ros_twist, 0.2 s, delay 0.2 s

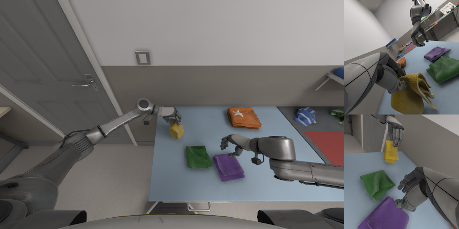R 395 -294 913, -6 12 -99, 88 47 0, 30, tips 15 28 134, 25 73 135, 6 74 135, -12 75 132. L 574 -28 927, 2 -44 -90, -5 90 -44, 6, tips 16 -38 135, 26 -59 136, 8 -61 137, -11 -54 133. Base. Head 0 48. Camera 134 -2 1497, 67 0 -74, 0 -100 0

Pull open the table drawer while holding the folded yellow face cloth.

right_twist: {linear: {x: 0.000, y: 0.000, z: 0.000}, angular: {x: 0.00, y: 0.00, z: 0.00}}
right_gripper: {position: 0.030}
right_thumb: {thumb_x: 0.000, thumb_y: 0.000, thumb_z: 0.000}
right_index: {index_x: 0.000, index_y: 0.000, index_z: 0.000}
right_middle: {middle_x: 0.000, middle_y: 0.000, middle_z: 0.000}
right_ring: {ring_x: 0.000, ring_y: 0.000, ring_z: 0.000}
left_twist: {linear: {x: 0.000, y: 0.000, z: 0.000}, angular: {x: 0.00, y: 0.00, z: 0.00}}
left_gripper: {position: 0.000}
left_thumb: {thumb_x: 0.000, thumb_y: 0.000, thumb_z: 0.000}
left_index: {index_x: 0.000, index_y: 0.000, index_z: 0.000}
left_middle: {middle_x: 0.000, middle_y: 0.000, middle_z: 0.000}
left_ring: {ring_x: 0.000, ring_y: 0.000, ring_z: 0.000}
cmd_vel: {linear: {x: 0.000, y: 0.000}, angular: {z: 0.00}}
head: {pan: 0.00, tilt: 0.00}
